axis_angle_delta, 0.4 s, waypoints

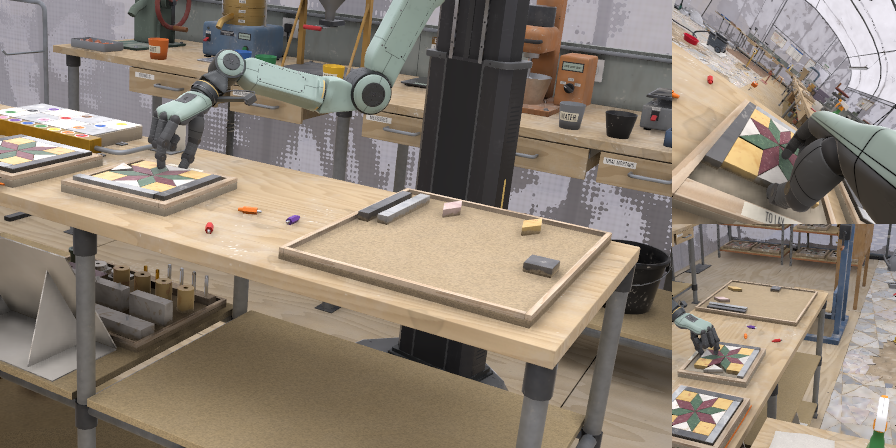R 689 -205 48, 27 4 -96, 95 12 27, 28, tips 20 23 149, 20 88 150, 7 52 89, -13 49 79. Base. Camera 1836 1290 535, -71 -63 -31, -68 73 8

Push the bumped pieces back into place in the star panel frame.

position: -0.1 0.0 1.8; rotation: -0.21 0.98 -0.04 0.9; gripper: 2.6; thumb: -0.1 0.1 -0.1; index: 0.0 0.0 0.0; middle: 0.0 0.0 0.1; ring: 0.0 0.0 0.0
base: 0.0 0.0 0.0
